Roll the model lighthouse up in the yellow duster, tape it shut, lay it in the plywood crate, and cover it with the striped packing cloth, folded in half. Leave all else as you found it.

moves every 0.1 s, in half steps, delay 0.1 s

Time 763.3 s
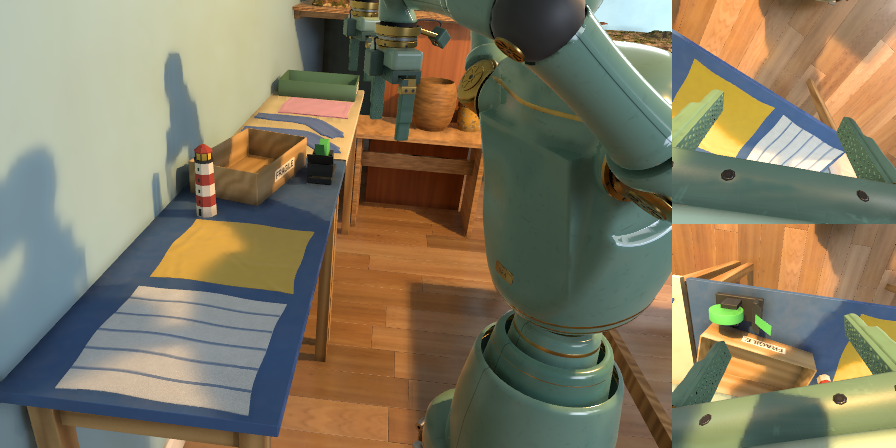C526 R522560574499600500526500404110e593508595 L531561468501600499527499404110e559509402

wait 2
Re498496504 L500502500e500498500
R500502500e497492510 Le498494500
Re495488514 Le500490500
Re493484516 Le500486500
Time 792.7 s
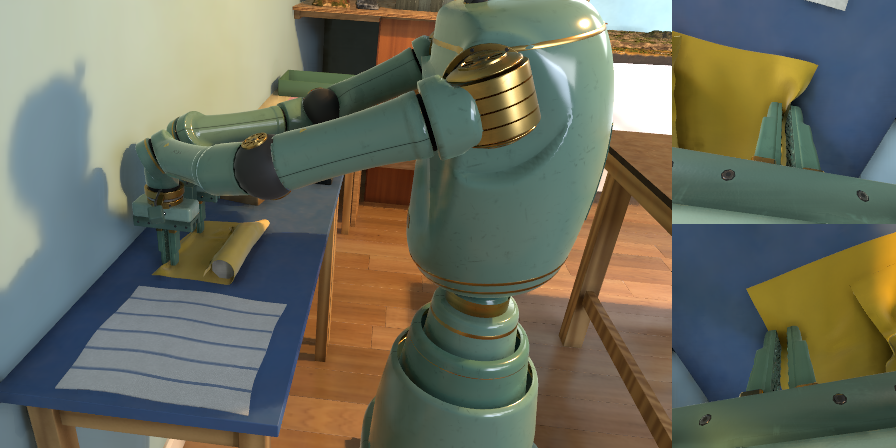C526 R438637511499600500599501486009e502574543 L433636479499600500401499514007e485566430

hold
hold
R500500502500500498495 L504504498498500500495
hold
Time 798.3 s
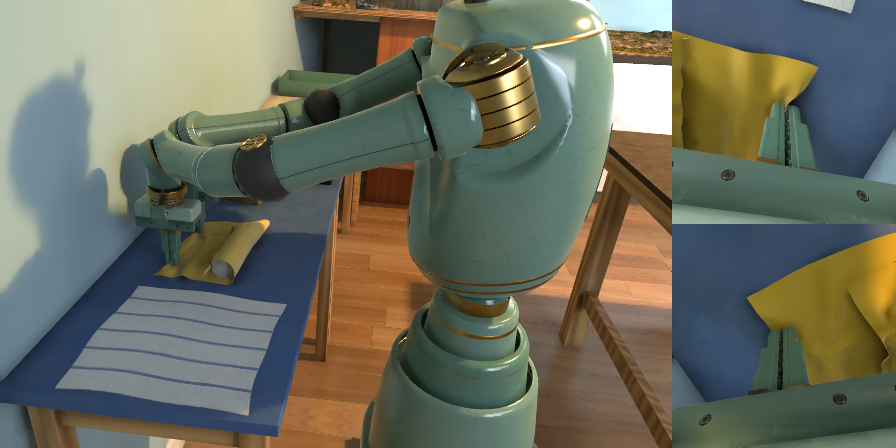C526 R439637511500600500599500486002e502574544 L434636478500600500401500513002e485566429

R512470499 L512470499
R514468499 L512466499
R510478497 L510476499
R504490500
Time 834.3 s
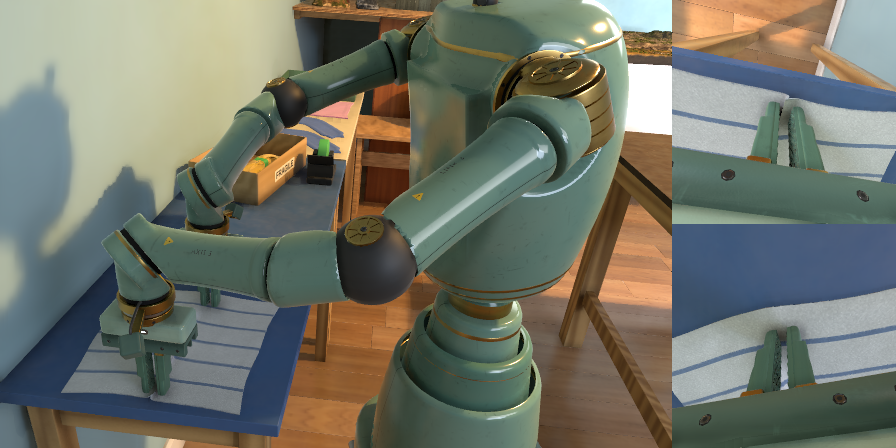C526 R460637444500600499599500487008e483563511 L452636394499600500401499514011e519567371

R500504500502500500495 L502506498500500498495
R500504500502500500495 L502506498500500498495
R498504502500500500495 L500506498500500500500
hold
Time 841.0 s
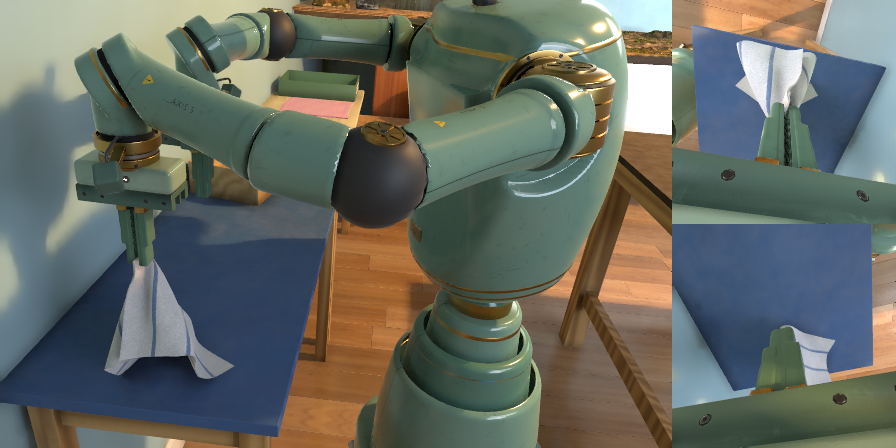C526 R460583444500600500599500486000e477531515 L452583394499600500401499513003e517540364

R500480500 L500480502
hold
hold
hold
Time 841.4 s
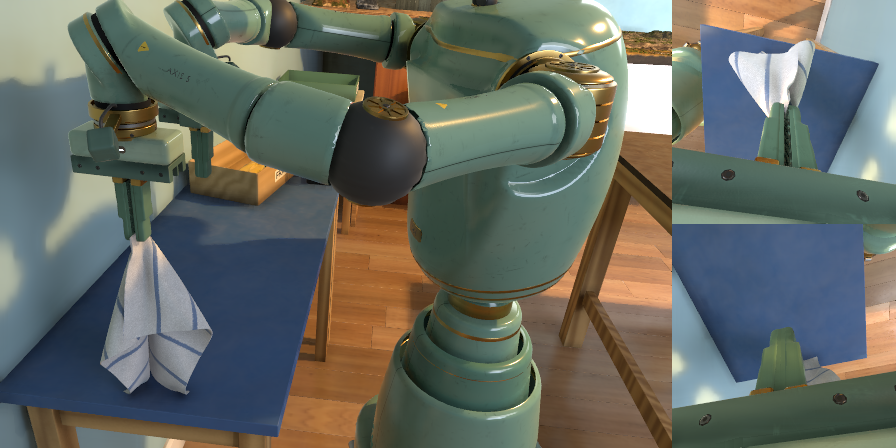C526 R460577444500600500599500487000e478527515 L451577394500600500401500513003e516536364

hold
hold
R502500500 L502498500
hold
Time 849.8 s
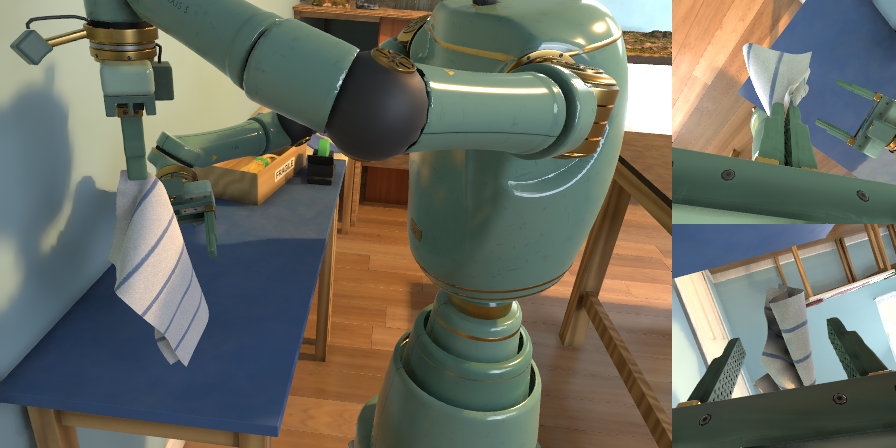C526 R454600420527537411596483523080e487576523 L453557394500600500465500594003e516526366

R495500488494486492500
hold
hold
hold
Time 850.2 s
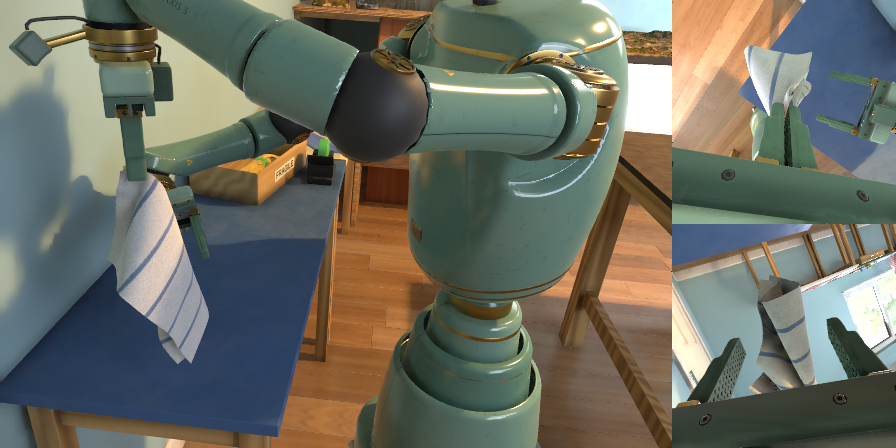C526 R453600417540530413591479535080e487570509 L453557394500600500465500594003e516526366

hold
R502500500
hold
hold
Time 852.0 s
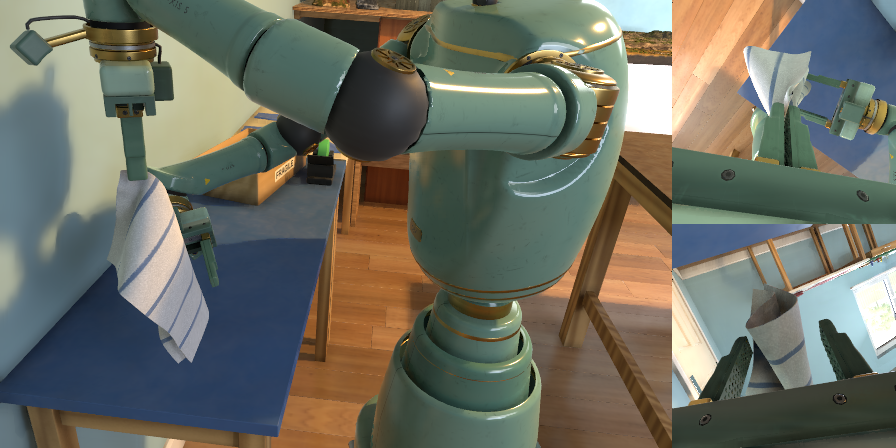C526 R460605407535529411593478530066e491575506 L453557394500600500465500594003e516526366

hold
R502498502500500502484
hold
hold
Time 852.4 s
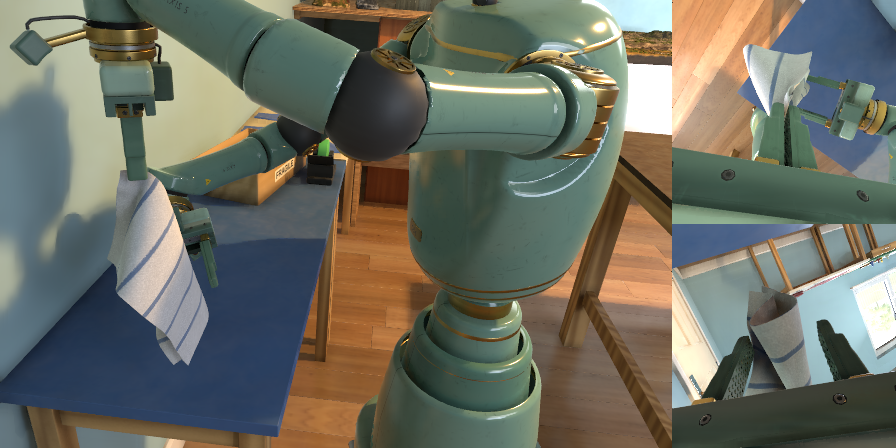C526 R460605407535529411593479530050e491576507 L453557394500600500465500594003e516526366

R500498500
R500498500500500500483
hold
R500498500500500500484
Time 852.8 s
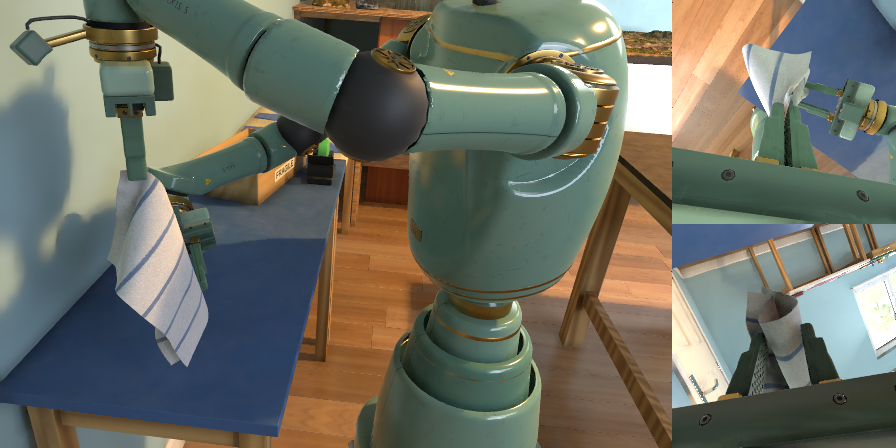C526 R460605407535529411593479530033e491576507 L453557394500600500465500594003e516526366

hold
hold
hold
hold
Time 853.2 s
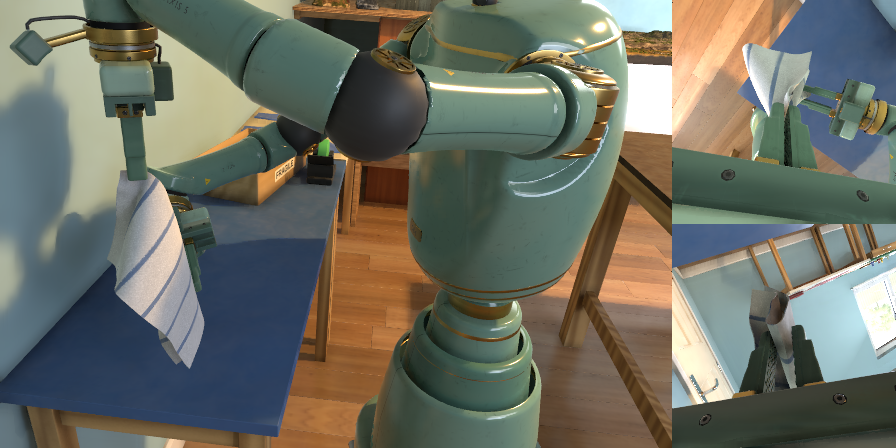C526 R460605407535529411593479530017e491575507 L453557394500600500465500594003e516526366

hold
hold
hold
hold
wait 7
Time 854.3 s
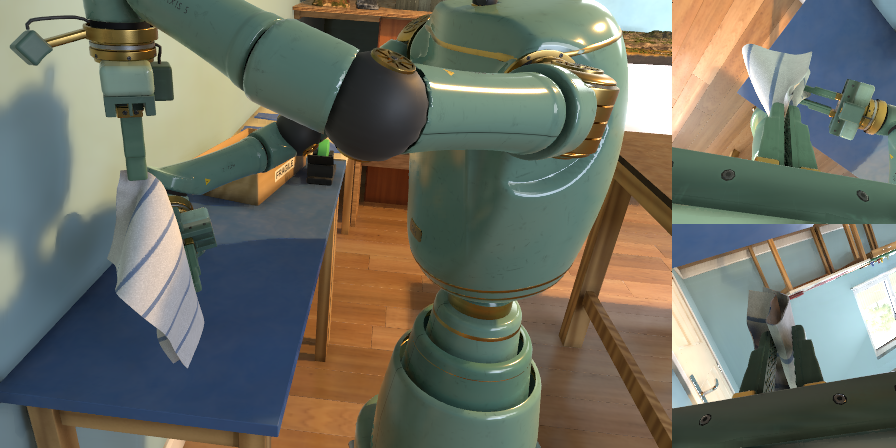C526 R460605407535529411593479530017e491576507 L453557394500600500465500594003e516526366

hold
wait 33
R502500500500500500492
R502500500500500500492
R502498502500500500495
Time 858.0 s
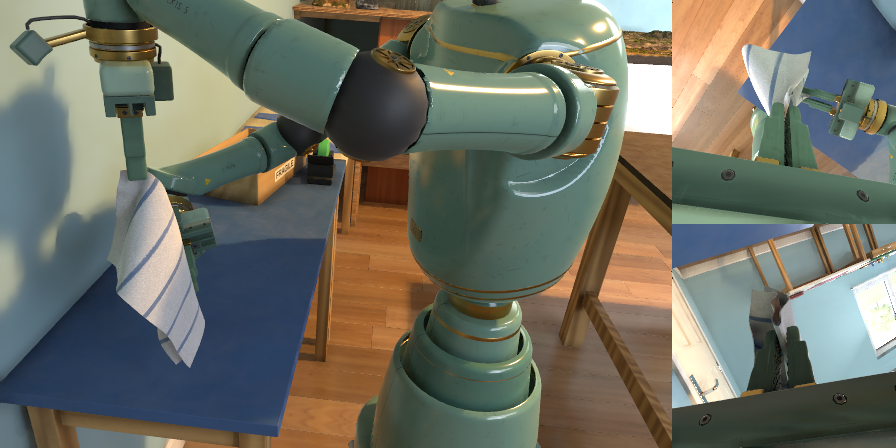C526 R460605407535529411593479530008e491576507 L453557394500600500465500594003e516526366

hold
hold
hold
hold
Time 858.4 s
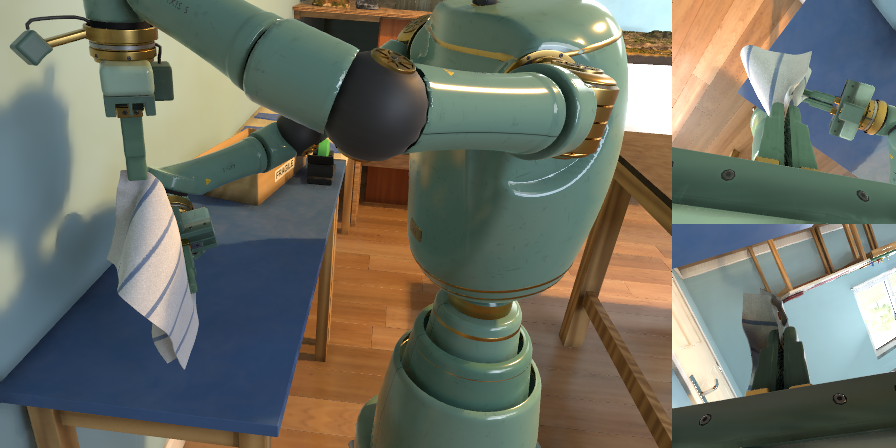C526 R460605408535529411593479530003e491576507 L453557394500600500465500594003e516526366

hold
hold
hold
hold
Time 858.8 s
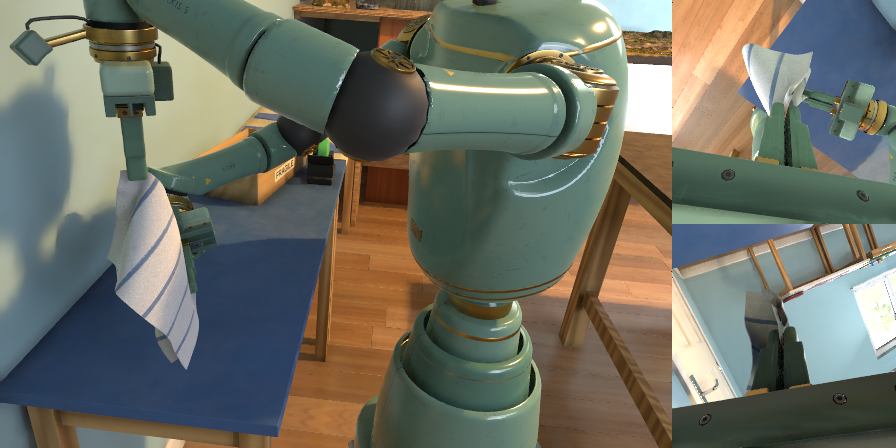C526 R460605408535529411593479530003e491576507 L453557394500600500465500594003e516526366

hold
hold
hold
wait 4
R501498514512502501500 L500506500500490500500
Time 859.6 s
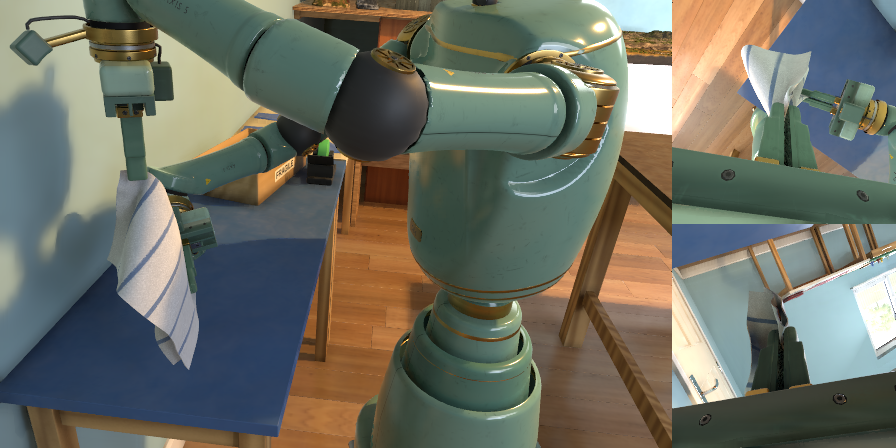C526 R460605408535529411593479530003e491576507 L453557394500600500465500594003e516526366

R502498530526502504500 L500512500500480500500
R505498540530502506500e471480556 L500514502500474500500
R505494542530504506500e469472552 L500514500500474500500
R503490542530504504500e471466546 L500514500500474500500
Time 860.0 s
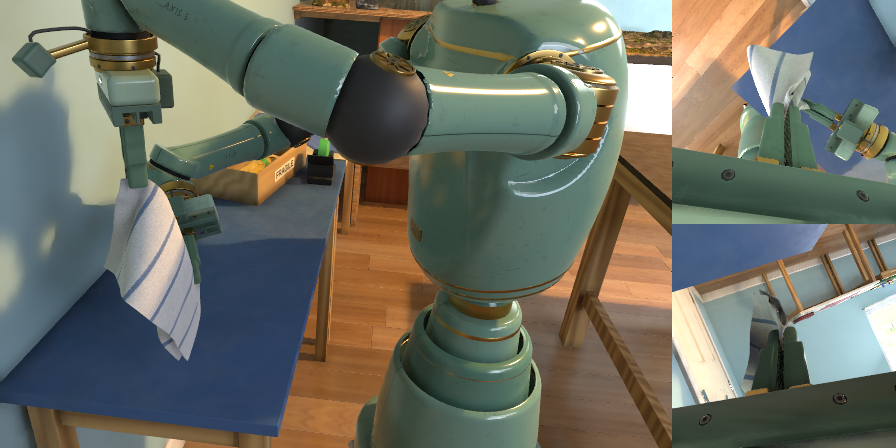C526 R461604414532546417594477524003e488574515 L453560394500600500451500587003e516527366

R503488542532504504500 L500514500500474500500
R503486542532504506500 L500514500500474502500
R503480542532504506500 L500514500500474502500
R503478542530504506500 L500516500500474500500
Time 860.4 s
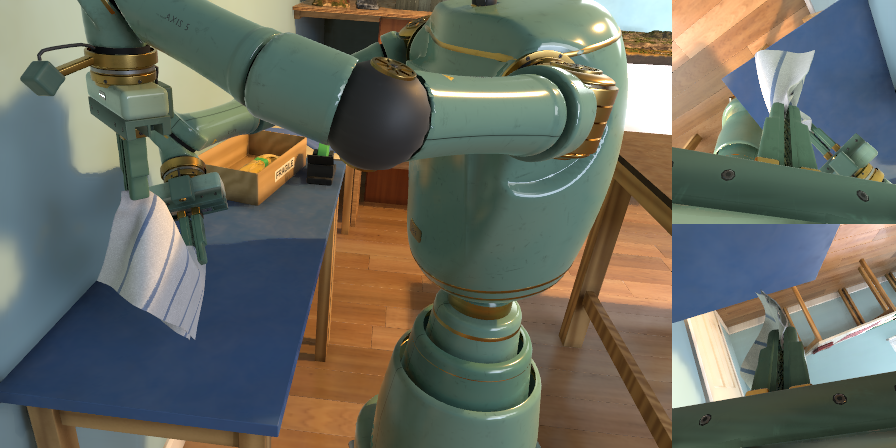C526 R461601423527565429596476515003e482566524 L453564394500600500435500576003e516528365

R501476542531504508500 L500516500500474500500
R501472540533504508500 L500514500500474500500
R500468536533504508500 L500514500500474500500
R498468534531506508500 L500516500500474500500
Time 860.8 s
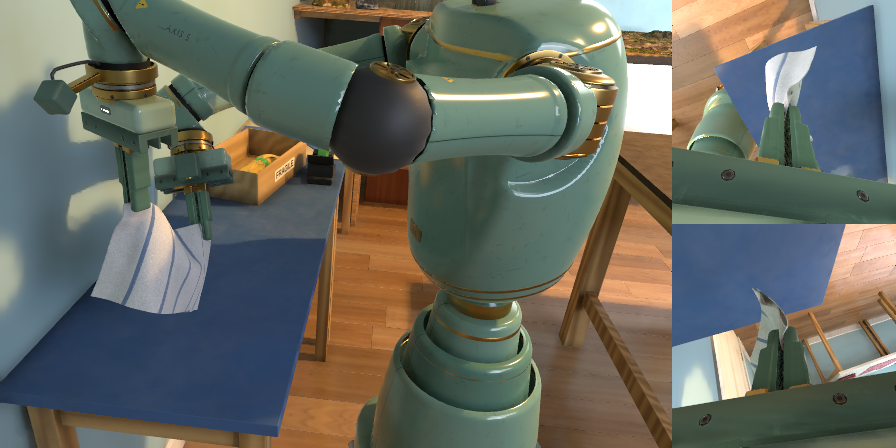C526 R461596431521581445598479507003e478554528 L452567394500600500421500561003e516528364

R498466532531506508500 L500516502500474500500
R498464530531506508500 L500514500500474500500
R500464526531506508500 L500514500500474500500
R499464522531508508500 L500516500500474500500
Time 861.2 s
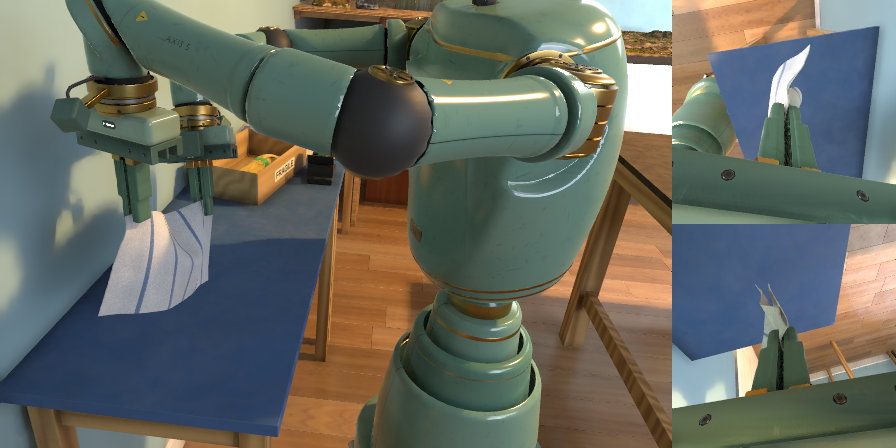C526 R461589438514592464599485498003e476541527 L452571394500600500410500544003e517529364

R497466518531508510500 L500516500500474502500
R497466518531506510500 L500514500500474502500
R499466516529506510500 L500514500500476500500
R499468514529506510500 L500514500500476500500
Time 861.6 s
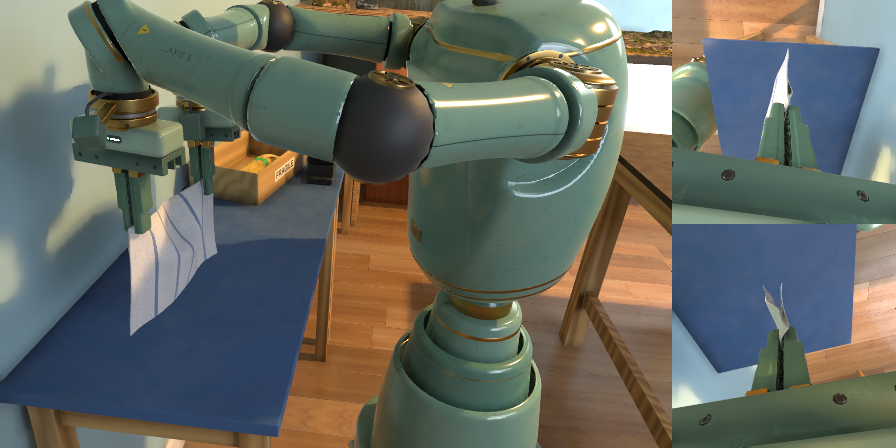C526 R460582442505599486599493490003e476529521 L452575394500600500403500526003e517530363

R497474514525506508500 L500512500500478500500
R499484508514504505500 L500506500
L500500502500496500500
hold
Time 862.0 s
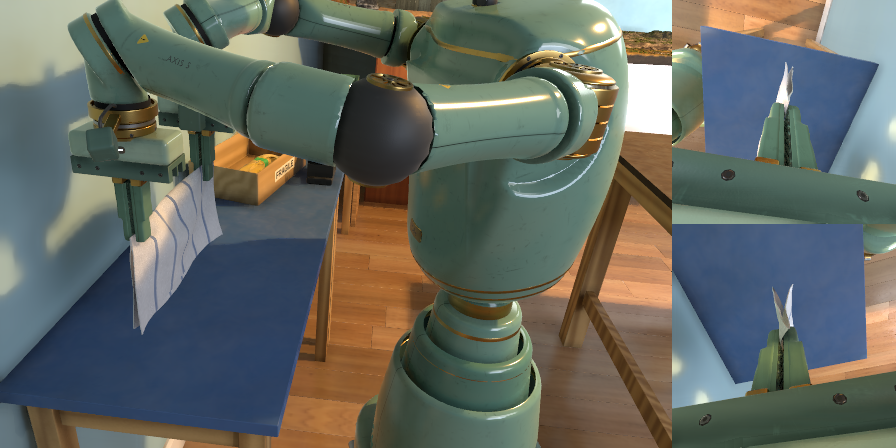C526 R460578444500600500599500486003e479521515 L452577394500600500401500514003e517531364

hold
hold
hold
hold
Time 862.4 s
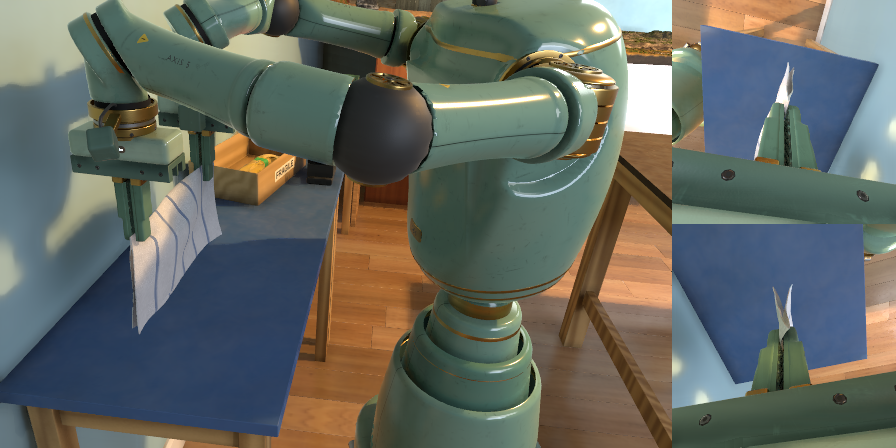C526 R460578444500600500599500487003e479521515 L451577394500600500401500513003e517531364

hold
hold
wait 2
B500496496
B499487487
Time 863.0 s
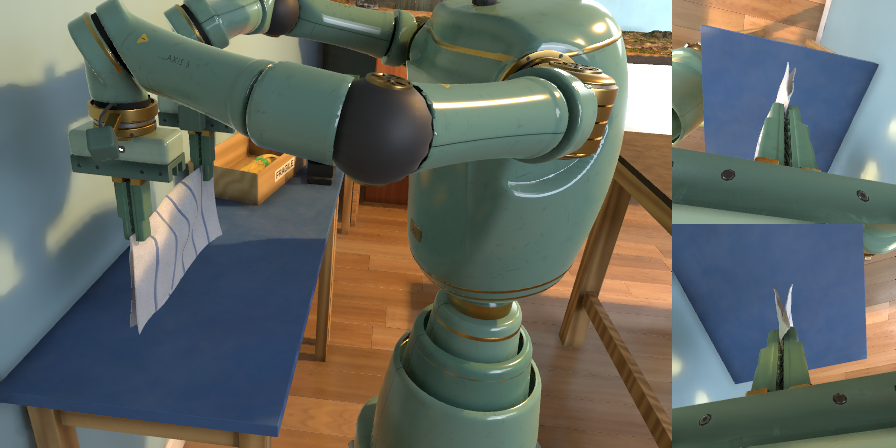C526 R460578444500600500599500487003e479521515 L451577394500600500401500513003e517531364

B498477475
B497466464
B495457454
B494450446
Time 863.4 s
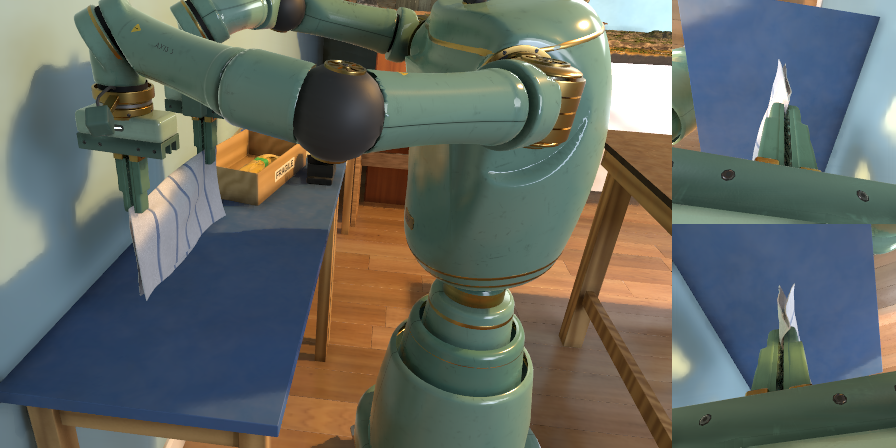C526 R456578467500600500598500478003e481521532 L443577418500600500402500522003e508531378

B494444440
B493441437
B492440435
B492441435
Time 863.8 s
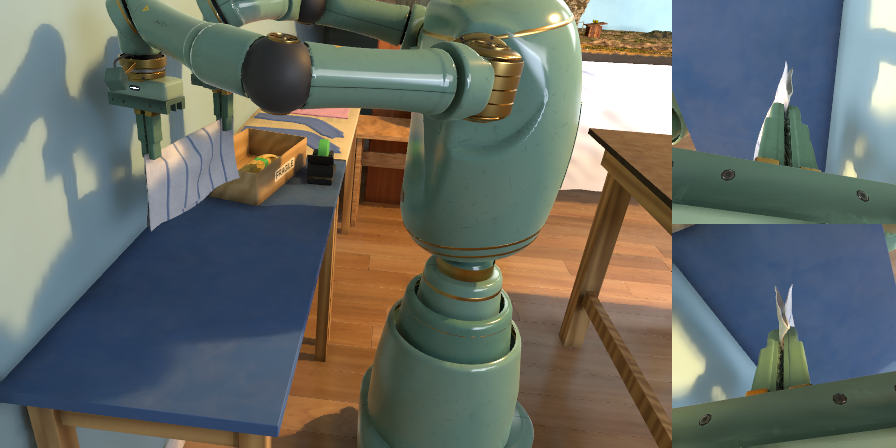C526 R455578516500600500592500460003e491521573 L434577470500600500408500540003e491531417

B493445440
B495450446
R502498498502500500500 B496458455
B497466464
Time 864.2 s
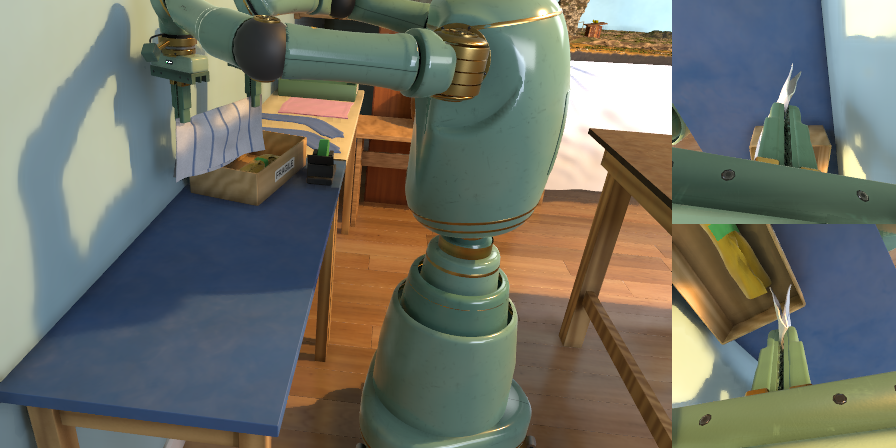C526 R463578562500600499584500445003e509521613 L434577520500600500416500555003e481530460

B498477475
B499489488
hold
hold
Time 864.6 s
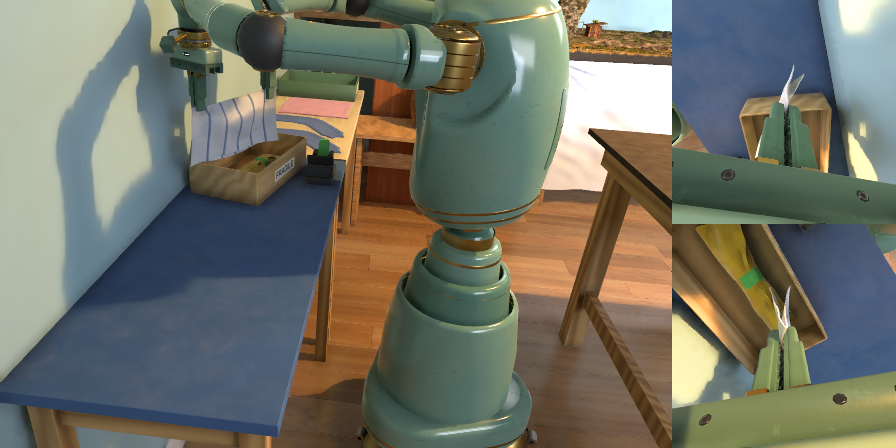C526 R468578577500600500580500440003e519521629 L437577537500600500420500560003e479530479

hold
hold
hold
hold
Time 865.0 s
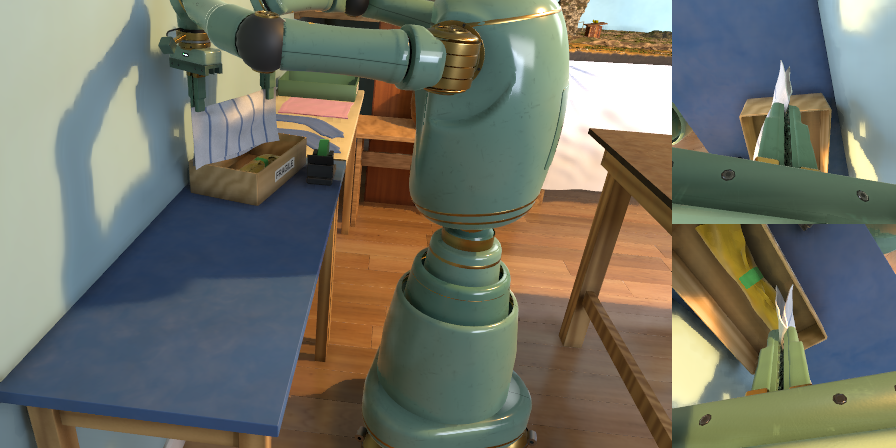C526 R468578577500600500580500440003e519521629 L436577537500600500420500560003e479531479

hold
hold
hold
hold
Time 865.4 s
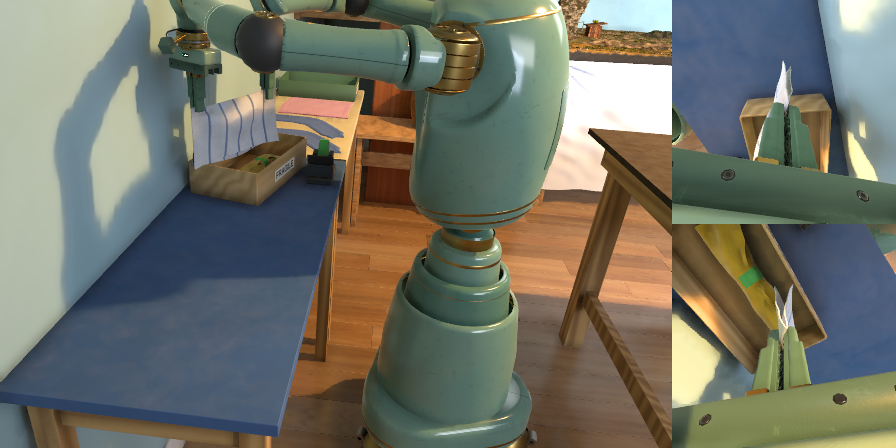C526 R468578577500600500580500440003e519521629 L436577537500600500420500560003e479531478

hold
hold
hold
hold
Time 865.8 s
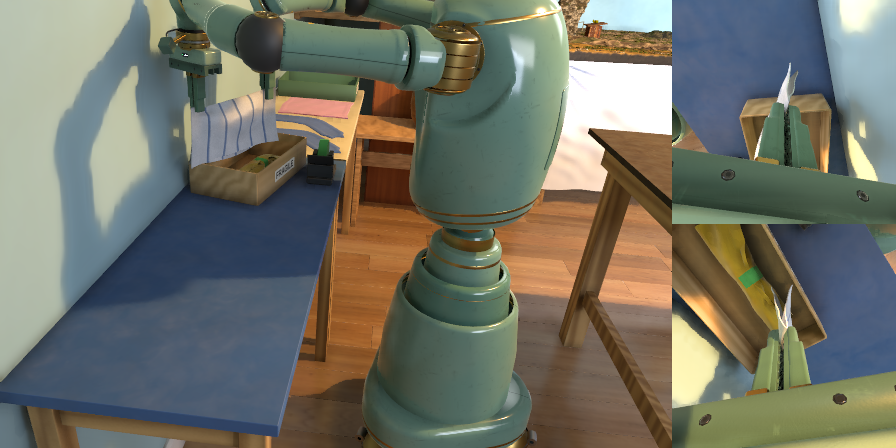C526 R468578577500600500580500440003e519521629 L436577537500600500420500560003e479531478

hold
hold
hold
hold
